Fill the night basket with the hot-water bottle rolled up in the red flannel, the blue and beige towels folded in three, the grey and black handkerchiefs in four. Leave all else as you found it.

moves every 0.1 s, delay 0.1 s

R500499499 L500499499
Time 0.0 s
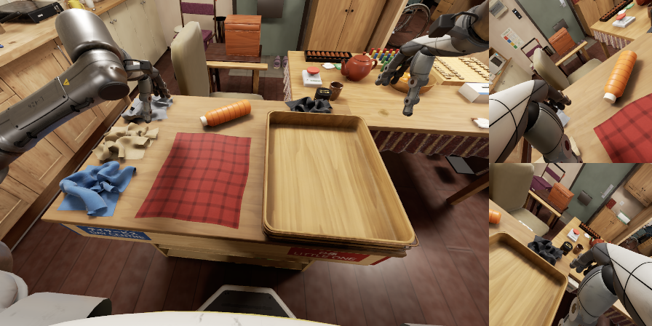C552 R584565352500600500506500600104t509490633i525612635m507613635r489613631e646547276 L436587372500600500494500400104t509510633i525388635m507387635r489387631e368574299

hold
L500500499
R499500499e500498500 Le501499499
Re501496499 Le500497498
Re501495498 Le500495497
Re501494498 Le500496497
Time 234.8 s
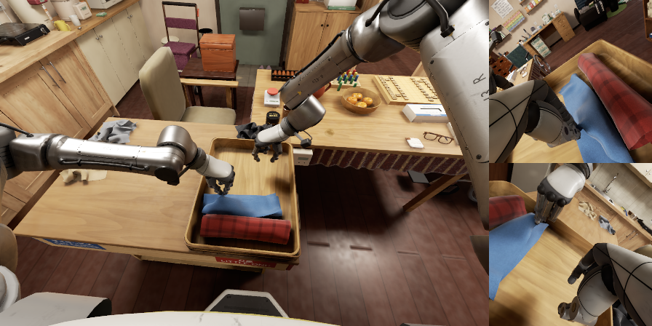C552 R517642370500600499400500507021t514525634i516577635m507546580r489543571e560521327 L481644333500600499400500500000t517458635i518443636m507452568r489454560e376570308

R495511524501497500500 Lt505459478
R496510519501498500500 Lt505459478
R497508515501498500500 Lt505459478
R498506510 Lt505459478
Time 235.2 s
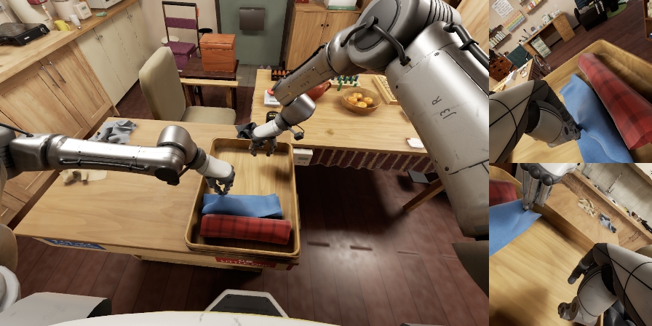C552 R515647379500600499400500503021t514525634i516577635m507546580r489543571e555530329 L481644333500600499400500500000t517458635i518443636m507452568r489454560e376570308

R499504505500499500500 Lt505459478
R501501502 Lt505459478
Lt505459478
Lt505459478
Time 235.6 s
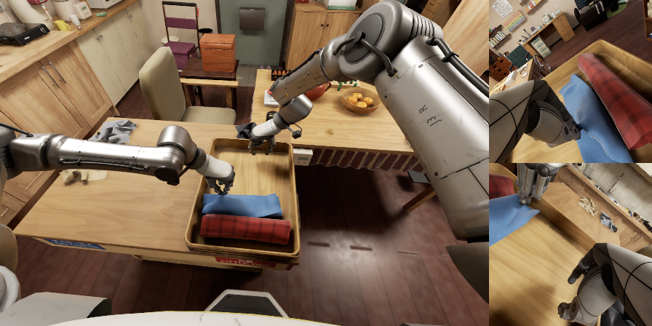C552 R515648381501600499400501502021t514525634i516577635m507546580r489543571e554533329 L481644333500600499400500500000t517458635i518443636m507452568r489454560e376570308

Lt505459478
Lt505459478
L501497498t505459478
L502495496t505459478
L502494495t505459478
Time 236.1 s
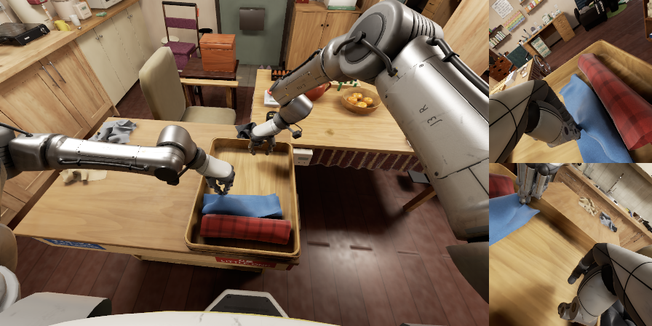C552 R515648381501600499400501502021t514525634i516577635m507546580r489543571e554533329 L481643333500600499400500500000t517458635i518443636m507452568r489454560e376569308

L502493495t505459478
L503491495t505459478
L503490494t505459478
L503490494t505459478
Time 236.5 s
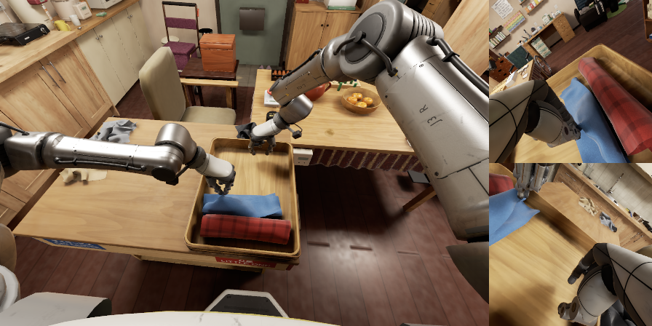C552 R515648381501600499400501502021t514525634i516577635m507546580r489543571e554533329 L482639331500600499400500500000t517458635i518443636m507452568r489454560e376568308

L503492495t505459478
L503493495t505459478
L502494496t505459478
L502495497t505459478
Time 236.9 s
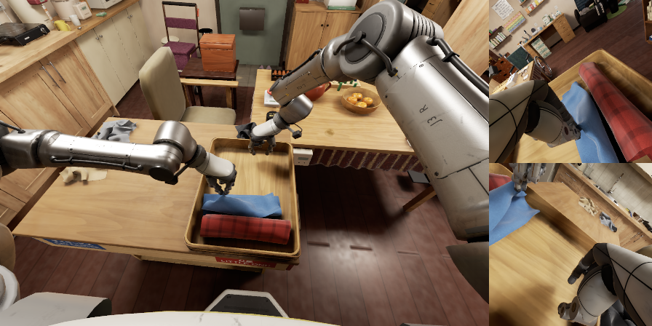C552 R515648381501600499400501502021t514525634i516577635m507546580r489543571e554533329 L483637329500600499400500500000t517458635i518443636m507452568r489454560e376567308

Lt505459478
Lt505459478
L501499499t505459478
Lt505459478
Lt505459478
R500499498501499501500 Lt505459478
R499498497501497503500 Lt505459478
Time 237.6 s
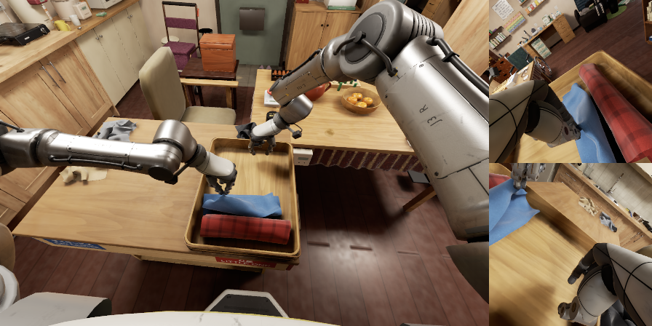C552 R514648381500600500400500502021t514525634i516577635m507546580r489543571e554533329 L483636329500600499400500500000t517458635i518443636m507452568r489454560e376567308

R499498495500495504500 Lt505459478
R499498494500493505500 Lt505459478
R499498493500491507500 Lt505459478
R498497492499489508500 Lt505459478
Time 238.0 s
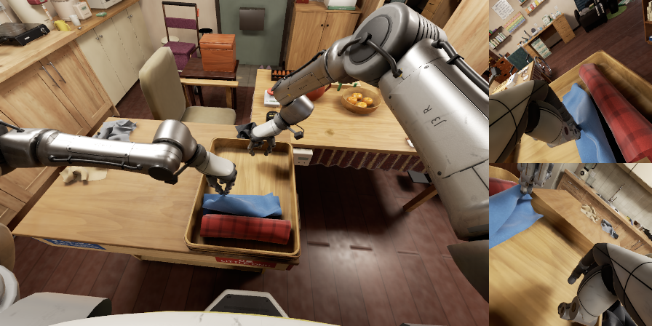C552 R513647379494600500400494493021t514525634i516577635m507546580r489543571e558535330 L483636329500600499400500500000t517458635i518443636m507452568r489454560e376567308

R497497491499488508500 Lt505459478
R496497492499488509500 Lt505459478
R497497492498488509500 Lt505459478
R497498492498488508500 Lt505459478
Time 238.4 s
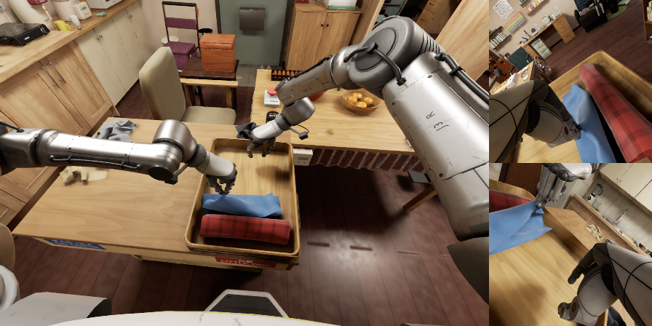C552 R511646376482598496405481476021t514525634i516577635m507546580r489543571e562542330 L483636329500600499400500500000t517458635i518443636m507452568r489454560e376567308

R497498492498490507500 Lt505459478
R497498493498492506500 Lt505459478
R498498495498493504500 Lt505459478
R499498496498495503500 Lt505459478
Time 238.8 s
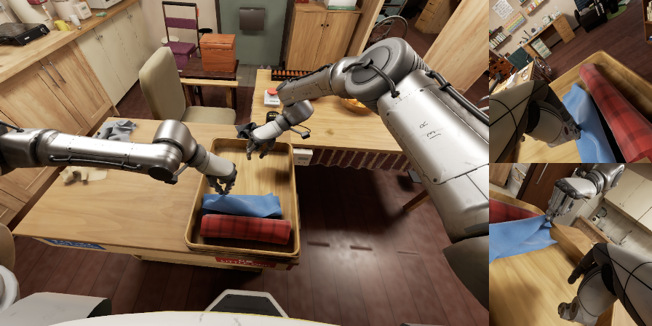C552 R509646373473596490411472463021t514525634i516577635m507546580r489543571e561548331 L483636329500600499400500500000t517458635i518443636m507452568r489454560e376567308

R500499497499497502500 Lt505459478
R501499498 Lt505459478
Lt505459478
Lt505459478
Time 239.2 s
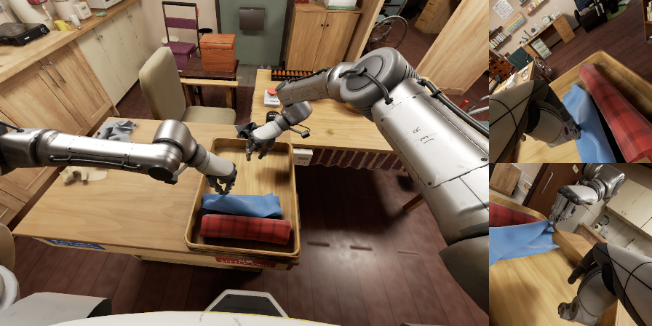C552 R509646373472595487414469460021t514525634i516577635m507546580r489543571e561550331 L483636329500600499400500500000t517458635i518443636m507452568r489454560e376567308

Lt505459478
L501499497t505459478
L501499495t505459478
L501499492501501500500t505459478
L501499489t505459478
L500500487t505459478
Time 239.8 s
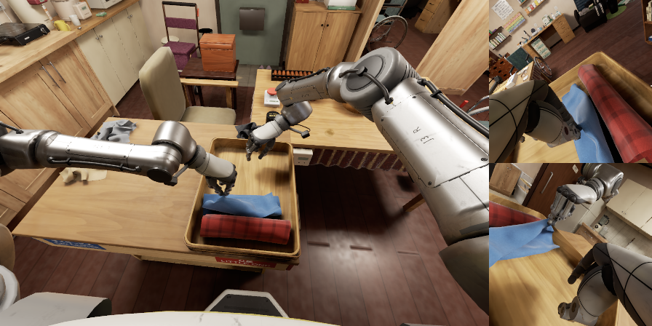C552 R509646373472595487414469460021t514525634i516577635m507546580r489543571e561549331 L483636327500600500400500501000t517458635i518443636m507452568r489454560e375568307

L500501485t505459478
L500501484500500501500t505459478
L500502484t505459478
L500502486t505459478
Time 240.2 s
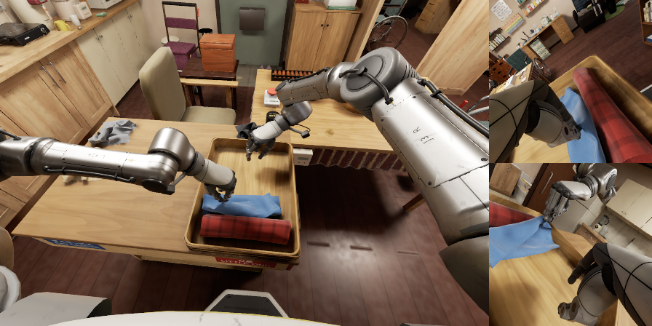C552 R509646373472595487414469460021t514525634i516577635m507546580r489543571e561550331 L483636321500600500400500501000t517458635i518443636m507452568r489454560e374570305

L500503488t505459478
L500503490t505459478
L501502493t505459478
L501501496t505459478
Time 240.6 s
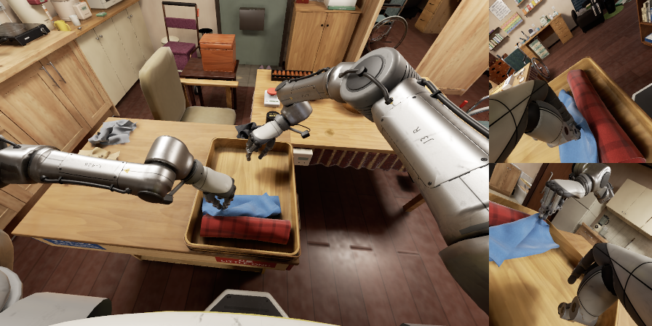C552 R509646373472595487414469460021t514525634i516577635m507546580r489543571e561550331 L482638317500600500400500501000t517458635i518443636m507452568r489454560e373573304

L501500497t505459478
Lt505459478
Lt505459478
Lt505459478
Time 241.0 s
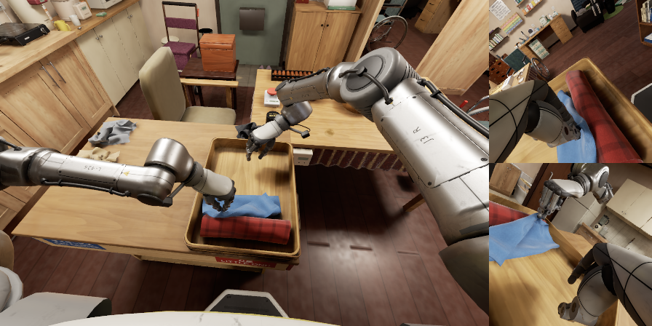C552 R509646373472595487414469460021t514525634i516577635m507546580r489543571e561550331 L482638316500600500400500501000t517458635i518443636m507452568r489454560e373573303

Lt505459478
Lt505459478
Lt505459478
Lt505464482i507534481m500500501r500500501
Lt501485492i502513493m500501505r500502505
Lt498511498i499486500m500500506r500502509
Lt497520499i499478499m500502509r500500508
Lt496522500i498476500m500500503r500501506
Lt498512501i499488500m500500502
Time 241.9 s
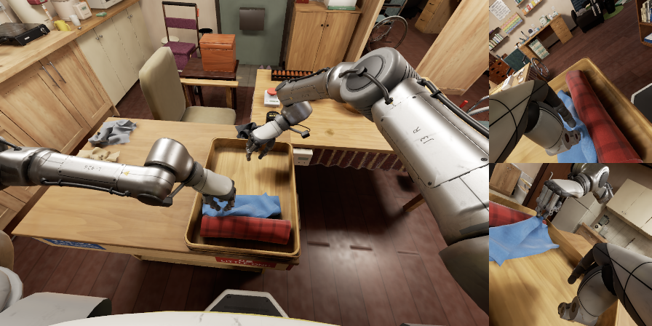C552 R509646373472595487414469460021t514525634i516577635m507546580r489543571e561550331 L482638316500600500400500501015t515471634i517427635m507453577r489455569e373573303

Lt500503500i500498500m500500502
Lt500499500m500500504
hold
hold
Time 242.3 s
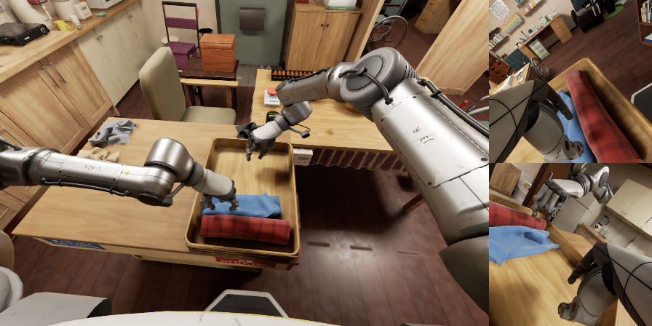C552 R509646373472595487414469460021t514525634i516577635m507546580r489543571e561550331 L482638316500600500400500501024t514478634i517421635m507453580r489457571e373573303

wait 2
L501498499
L501497499
L501495498
L500494498
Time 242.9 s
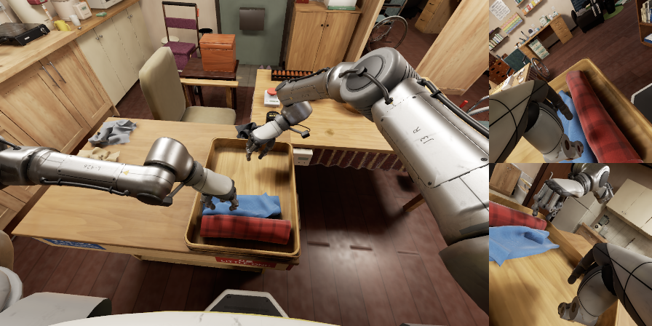C552 R509646373472595487414469460021t514525634i516577635m507546580r489543571e561550331 L482637316500600500400500501024t514477634i517421635m507453580r489457571e373572304

L500492498500500499500
L501490499
L500490499
L500490500
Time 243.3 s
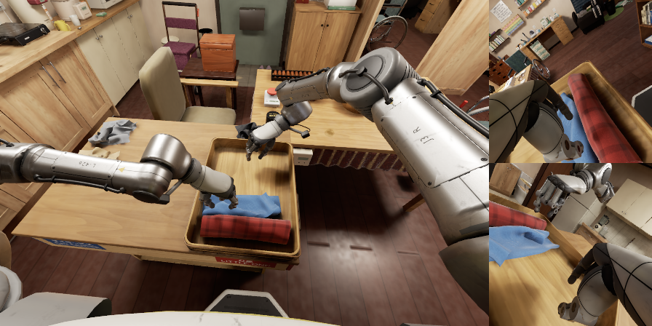C552 R509646373472595487414469460021t514525634i516577635m507546580r489543571e561550331 L482634316501600500400501501024t514477634i517421635m507453580r489457571e372570303

L500490501e500483505
L500490502e503473509
L499491502e501473507
L499491503e502480505
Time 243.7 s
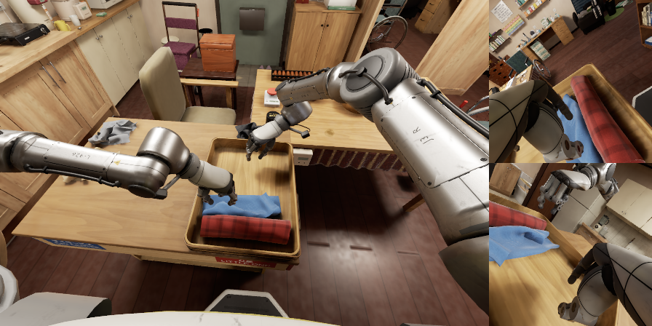C552 R509646373472595487414469460021t514525634i516577635m507546580r489543571e561550331 L482630317500600500400500501024t514477634i517421635m507453580r489457571e372561306

L499492502e501486503
L499494502e501490502
L499495501
L500496501
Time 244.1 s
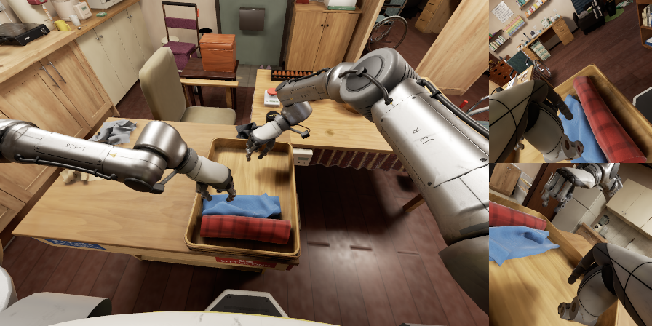C552 R509646373472595488414469460021t514525634i516577635m507546580r489543571e561550331 L481628319501600500400501501024t514477634i517421635m507453580r489457571e372556306

hold
L501499500
hold
hold
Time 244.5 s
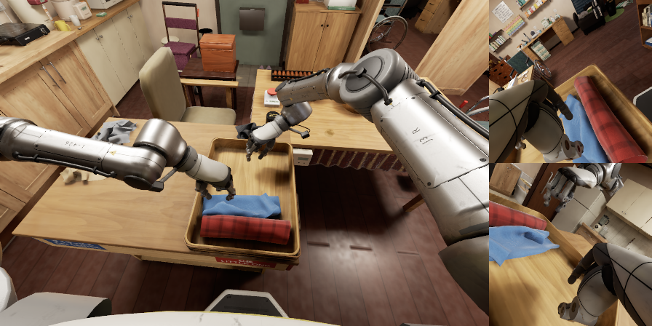C552 R509646373472595487414469460021t514525634i516577635m507546580r489543571e561550331 L481627319501600500400501501024t514477634i517421635m507453580r489457571e372556306

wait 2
R502493498500501500500
R503486497501502499500
R505479496501503499500
R508475495500504498500 L501499498
